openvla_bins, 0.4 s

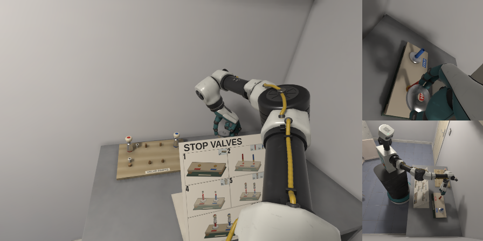R 188 53 755, -6 88 48, 100 4 4, 52, tips 15 12 124, 24 79 125, 6 79 125, -10 41 58, -22 42 52. Base. Head -55 26. Camera 1406, 7 -87 -48

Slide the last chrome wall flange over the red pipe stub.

160 140 134 127 164 152 100 128 128 128 128 128 128 128 128 128 128 128 128 128 128 128 128 128 128 128 128
